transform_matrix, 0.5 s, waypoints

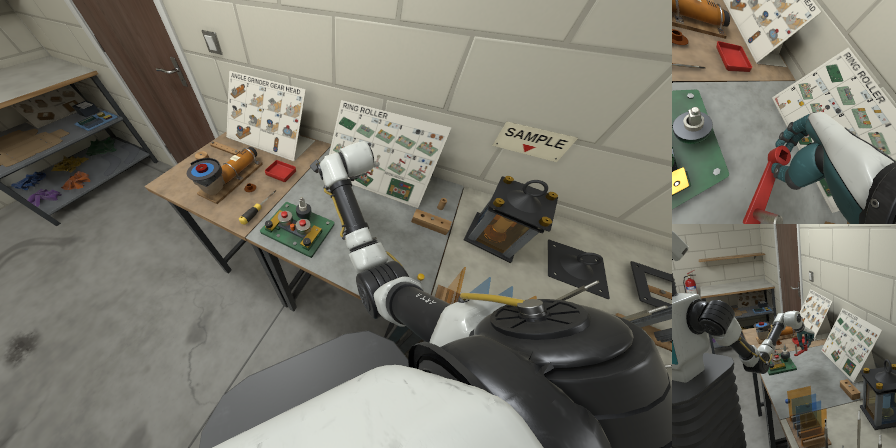R 594 -275 142, -1 -1 -100, 96 -26 0, 22, tips 15 28 124, 24 64 125, 6 65 125, -10 42 56, -22 42 51. Base. Head -22 52. Camera 61 -32 701, 57 -23 -79, -38 -93 0
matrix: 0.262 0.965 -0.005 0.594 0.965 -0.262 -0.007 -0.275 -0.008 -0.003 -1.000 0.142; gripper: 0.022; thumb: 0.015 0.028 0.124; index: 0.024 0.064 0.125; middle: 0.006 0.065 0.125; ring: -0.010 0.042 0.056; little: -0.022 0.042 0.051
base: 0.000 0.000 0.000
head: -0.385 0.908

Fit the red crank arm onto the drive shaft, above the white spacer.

matrix: -0.464 0.886 0.001 0.624 0.886 0.464 0.000 -0.163 -0.001 0.001 -1.000 0.157; gripper: 0.008; thumb: 0.018 0.053 0.116; index: 0.022 0.051 0.121; middle: 0.006 0.054 0.121; ring: -0.011 0.042 0.056; little: -0.021 0.041 0.052
